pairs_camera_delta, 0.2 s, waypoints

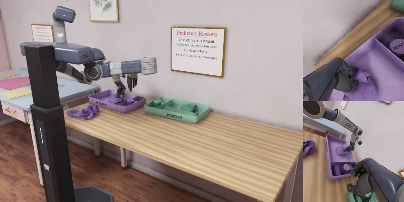R -150 -91 1942, -1 88 48, -17 -47 86, 28, tips 15 25 125, 21 68 125, 4 69 125, -13 69 121, -28 71 109. L -268 -38 2310, -22 98 -1, -62 -14 -77, 3, tips 15 -34 125, 17 -51 126, 3 -51 126, -13 -48 122, -28 -49 109. Base. Camera 751, -2 -95 -32

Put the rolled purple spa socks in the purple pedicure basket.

R: position x=+0 y=+0 z=+0 rotation rx=+0.0 ry=+0.0 rz=+0.0 grip=+1 thumb thumb_x=+0 thumb_y=+0 thumb_z=+0 index index_x=+0 index_y=+0 index_z=+0 middle middle_x=+0 middle_y=+0 middle_z=+0 little little_x=+0 little_y=+0 little_z=+0 | L: position x=+1 y=+0 z=+2 rotation rx=+1.6 ry=+0.5 rz=-1.4 grip=-3 thumb thumb_x=+3 thumb_y=-27 thumb_z=-10 index index_x=+2 index_y=+17 index_z=-7 middle middle_x=+2 middle_y=+6 middle_z=-4 ring ring_x=+0 ring_y=+1 ring_z=-1 little little_x=+0 little_y=+0 little_z=+0 | base forward=+0 left=+0 turn_left=+0.0
